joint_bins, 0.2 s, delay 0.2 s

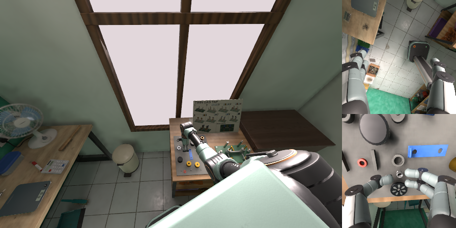R joints 17 10 60 11 -82 -165, 477 -320 25, -7 2 -100, -94 34 7, 21, tips 0 -19 130, 12 18 130, -12 18 131. L joints 24 82 114 -87 115 -63, 389 453 521, 1 -1 -100, 0 -100 1, 126, tips 0 75 145, 12 -74 147, -12 -74 147. Torso joints 899. Base. Head -26 46. Camera 126 -34 862, 63 -30 -72, -43 -90 0

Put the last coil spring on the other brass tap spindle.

129 127 124 128 131 128 40 128 128 128 128 128 128 128 128 128 129 127 128 127 129 128 255 128 128 128 128 128 128 128 128 128 128 128 128 128 128 128
